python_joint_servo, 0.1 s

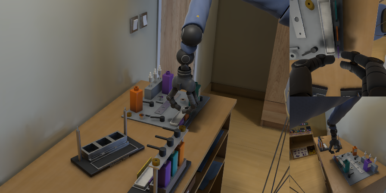R joints 116 7 -120 113 -56 13 30, 619 100 92, 0 0 -100, -96 27 0, 14, tips 0 -19 158, 15 17 160, -15 17 160. Torso joints 624. Base. Camera 366 1506 841, 27 -86 -43, -95 -30 1
arm.servo_j([2.019, 0.114, -2.103, 1.973, -0.972, 0.232, 0.516])
arm.gripper.move(0.014)
arm.move_thumb(0.000, -0.019, 0.158)
arm.move_index(0.015, 0.017, 0.160)
arm.move_middle(-0.015, 0.017, 0.160)
torso.move(0.624)
base.move(0.000, 0.000, 0.000)

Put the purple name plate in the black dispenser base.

arm.servo_j([2.008, 0.107, -2.115, 1.972, -0.961, 0.219, 0.454])
arm.move_thumb(0.000, -0.019, 0.157)
arm.move_index(0.015, 0.018, 0.160)
arm.move_middle(-0.015, 0.018, 0.160)
